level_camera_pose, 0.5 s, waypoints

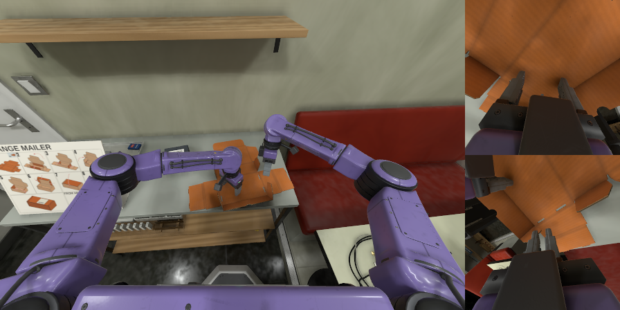R 151 566 389, -4 95 -32, 27 32 91, 14. L -6 641 353, 0 100 0, 73 0 -69, 70. Base. Camera 661, 0 76 65, 100 0 0
R538642347496595468527532591014 L499660338500600500573500431070 B500500500

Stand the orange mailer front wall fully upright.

R542642350491585448588531535014 L513661330500600500598500518070
